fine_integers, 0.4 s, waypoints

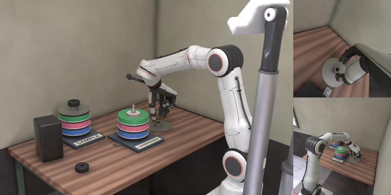R 620 -171 58, 0 0 -100, 18 -98 0, 51, tips 21 30 177, 34 103 178, 9 103 178, -14 57 94, -31 56 84. Base. Camera -502 1082 757, 65 -68 -34, -71 -70 2
62039,-17118,5823,31286,2806,66,5120,2117,3016,17654,3354,10274,17813,874,10258,17766,-1414,5706,9405,-3064,5579,8444,0,0,0

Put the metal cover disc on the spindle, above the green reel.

62061,-16953,3198,31287,2800,57,4162,2117,3515,17654,3354,9774,17813,874,9858,17766,-1423,5714,9425,-3004,5601,8457,6,2,1
